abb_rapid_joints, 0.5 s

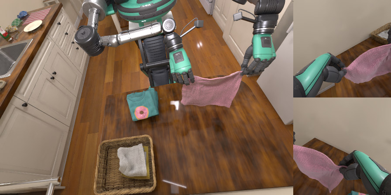R joints 79 13 -87 101 36 -81 97, 464 126 1067, 8 23 -97, 100 -4 7, 0, tips 15 49 121, 23 57 126, 3 55 126, -13 48 122, -28 51 109. L joints 1 61 7 113 66 -64 19, 469 341 1062, 5 -24 -97, -100 4 -6, 0, tips 21 -47 121, 24 -57 126, 4 -49 122, -12 -50 121, -27 -52 109. Torso joints 374. Base. Camera 853 16 1556, -56 -13 -82, 7 98 -20
T_ROB_R: MoveAbsJ [78.8,12.7,-87.0,100.9,36.3,-81.0,96.8], vmax, fine, tool0;
T_ROB_R: g_MoveTo 0.0;
T_ROB_R: Set_thumb [15.1,49.2,120.9];
T_ROB_R: Set_index [23.4,56.7,126.3];
T_ROB_R: Set_middle [3.3,54.8,125.8];
T_ROB_R: Set_ring [-12.7,48.4,121.8];
T_ROB_R: Set_little [-27.6,51.0,109.0];
T_ROB_L: MoveAbsJ [1.0,60.8,7.2,113.5,65.7,-64.3,19.4], vmax, fine, tool0;
T_ROB_L: g_MoveTo 0.0;
T_ROB_L: Set_thumb [21.1,-47.3,121.4];
T_ROB_L: Set_index [23.6,-57.4,125.9];
T_ROB_L: Set_middle [4.4,-48.9,121.8];
T_ROB_L: Set_ring [-12.5,-50.0,121.5];
T_ROB_L: Set_little [-27.4,-51.5,109.4];
Set_torso [373.5];
Set_base [0.0,0.0,0.0];

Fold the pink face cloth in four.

T_ROB_R: MoveAbsJ [77.8,13.0,-86.5,97.7,37.6,-78.2,94.6], vmax, fine, tool0;
T_ROB_R: Set_thumb [20.1,74.8,105.1];
T_ROB_R: Set_index [19.6,34.1,116.1];
T_ROB_R: Set_middle [4.6,43.8,119.8];
T_ROB_R: Set_little [-27.1,51.7,109.0];
T_ROB_L: MoveAbsJ [7.8,60.6,1.4,109.4,66.3,-65.8,19.0], vmax, fine, tool0;
T_ROB_L: Set_thumb [20.3,-74.2,105.3];
T_ROB_L: Set_index [19.3,-35.4,115.8];
T_ROB_L: Set_middle [4.6,-46.4,120.4];
T_ROB_L: Set_little [-27.2,-52.4,109.4];
